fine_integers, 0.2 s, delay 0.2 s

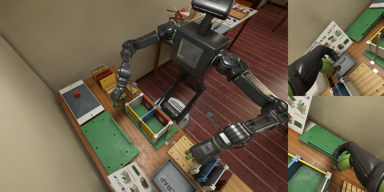R 589 -78 201, -6 21 -98, 100 7 -5, 17, tips 15 31 124, 24 63 125, 7 63 125, -10 40 66, -21 40 59. L 502 400 289, 0 -1 -100, -97 25 0, 20, tips 15 -29 125, 23 -65 125, 6 -64 125, -10 -40 66, -22 -39 60. Base. Camera 779 336 939, -39 -42 -82, -76 64 4
58923,-7840,20088,-20172,-21488,-1638,1732,1481,3072,12432,2422,6325,12496,660,6283,12531,-965,4039,6568,-2144,3951,5932,50225,40025,28927,19114,-24805,77,2021,1473,-2934,12452,2341,-6467,12503,647,-6442,12549,-986,-4044,6609,-2152,-3912,5963,0,0,0

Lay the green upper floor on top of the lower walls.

58886,-7847,20093,-20173,-21490,-1637,1732,1478,3082,12433,2420,6331,12495,658,6289,12528,-973,4002,6508,-2127,3951,5945,50217,40000,28954,19138,-24817,59,2051,1471,-2945,12452,2342,-6474,12502,653,-6504,12557,-990,-4042,6566,-2156,-3933,5960,621,-5638,442
